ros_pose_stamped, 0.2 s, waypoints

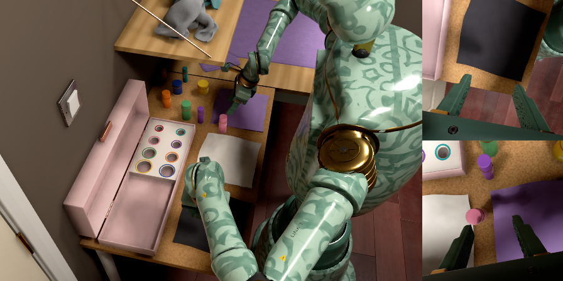R 365 -235 107, 36 4 -93, 12 -99 0, 56. L 340 252 182, 1 -16 -99, -100 -1 -1, 60. Base. Camera 226 775 1113, 13 -63 -76, -98 -22 2
right_pose: {position: {x: 0.3653, y: -0.2354, z: 0.1070}, orientation: {x: -0.981, y: -0.058, z: -0.184, w: 0.012}}
right_gripper: {position: 0.0555}
left_pose: {position: {x: 0.3397, y: 0.2523, z: 0.1818}, orientation: {x: 0.710, y: -0.700, z: 0.059, w: 0.052}}
left_gripper: {position: 0.0597}
base: {forward: 0.0000, left: 0.0000, turn_left: 0.000}

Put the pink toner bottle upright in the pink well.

right_pose: {position: {x: 0.3751, y: -0.2125, z: 0.1055}, orientation: {x: -0.982, y: -0.053, z: -0.181, w: 0.012}}
left_pose: {position: {x: 0.3393, y: 0.2523, z: 0.1815}, orientation: {x: 0.710, y: -0.700, z: 0.059, w: 0.053}}
